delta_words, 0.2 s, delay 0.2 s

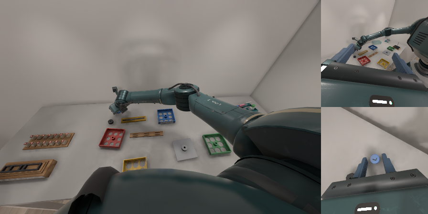R -270 510 486, -45 80 39, 65 0 76, 42. L -422 203 40, 72 7 69, 69 7 -72, 110. Base. Head -25 45. Camera 534, 0 71 71, 100 0 0

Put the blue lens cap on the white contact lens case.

R left 1 down 3 away 2 tipaway 0 L right 0 B500500500
